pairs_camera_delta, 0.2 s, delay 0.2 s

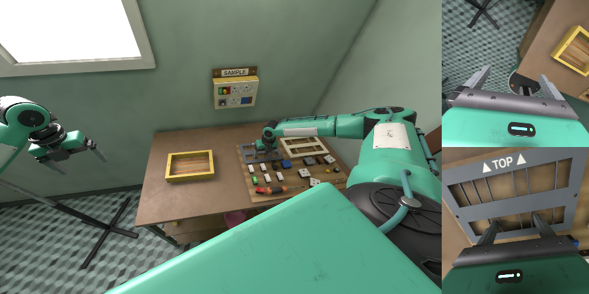R 247 50 871, 0 65 76, 99 -11 10, 80. L -468 60 504, 0 66 75, 91 -31 27, 110. Base. Head -24 49. Camera 714, 0 -66 -75

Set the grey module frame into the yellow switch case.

R: position x=+0 y=-1 z=+0 rotation rx=-0.1 ry=+0.0 rz=+0.0 grip=-21 | L: rotation rx=+0.1 ry=+0.0 rz=+0.0 | base forward=+0 left=+0 turn_left=+0.0 | head pan=+0.1 tilt=+0.1
